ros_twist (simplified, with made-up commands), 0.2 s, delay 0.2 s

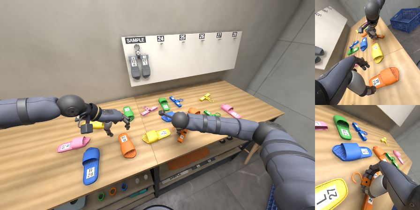R 512 -186 15, 0 1 -100, 77 -63 0, 24, tips 15 26 125, 24 64 125, 6 64 125, -10 43 56, -22 42 51. L 457 141 130, 0 0 -100, -50 87 0, 60, tips 15 -10 124, 24 -84 125, 6 -84 125, -10 -40 66, -21 -39 60. Base. Head -6 40. Camera 134 -9 543, 76 -8 -64, -10 -99 0

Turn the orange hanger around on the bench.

right_twist: {linear: {x: 0.002, y: 0.000, z: 0.022}, angular: {x: 0.00, y: 0.00, z: 0.00}}
right_gripper: {position: 0.031}
right_thumb: {thumb_x: 0.002, thumb_y: -0.016, thumb_z: 0.000}
right_index: {index_x: 0.000, index_y: 0.020, index_z: 0.001}
right_middle: {middle_x: 0.000, middle_y: 0.020, middle_z: 0.001}
right_ring: {ring_x: 0.000, ring_y: 0.000, ring_z: 0.000}
right_little: {little_x: 0.000, little_y: 0.000, little_z: 0.000}
left_twist: {linear: {x: 0.000, y: 0.000, z: 0.000}, angular: {x: 0.00, y: 0.00, z: 0.00}}
left_gripper: {position: 0.060}
left_thumb: {thumb_x: 0.000, thumb_y: 0.000, thumb_z: 0.000}
left_index: {index_x: 0.000, index_y: 0.000, index_z: 0.000}
left_middle: {middle_x: 0.000, middle_y: 0.000, middle_z: 0.000}
left_ring: {ring_x: 0.000, ring_y: 0.000, ring_z: 0.000}
left_little: {little_x: 0.000, little_y: 0.000, little_z: 0.000}
cmd_vel: {linear: {x: 0.000, y: 0.000}, angular: {z: 0.00}}
head: {pan: 0.00, tilt: 0.00}
